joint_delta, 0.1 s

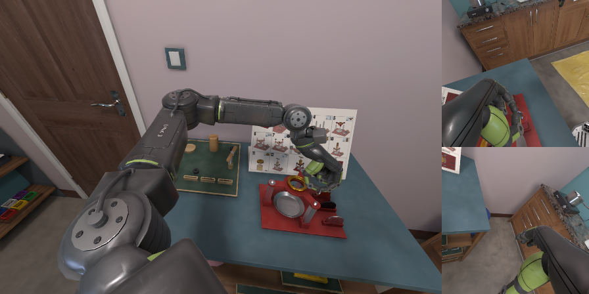R joints 62 69 -35 127 -110 95 -133, 423 -295 251, 0 0 -100, 100 0 0, 96, tips 15 -12 123, 21 106 124, 4 106 125, -13 107 122, -28 104 102. L joints 97 51 -96 99 113 -54 7, 472 120 184, -32 -23 -92, -72 68 8, 0, tips 18 -38 106, 19 -52 108, 7 -44 67, -10 -41 60, -21 -40 55. Torso joints 412. Base. Head 51 38. Camera 78 66 573, 50 61 -62, 77 -63 0

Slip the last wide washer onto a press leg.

R500500500501500501501500 L518553511516503458497501t500498500i500501499m500500499r500500500l500500500 B500500500
